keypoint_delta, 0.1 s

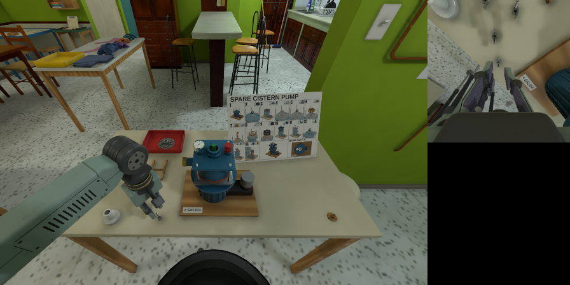R -190 513 245, 1 100 -1, 67 0 74, 23. Base. Head 0 43. Camera 596, 0 68 73, 100 0 0

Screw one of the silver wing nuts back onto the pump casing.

R500527498495500500505500504 B500500500
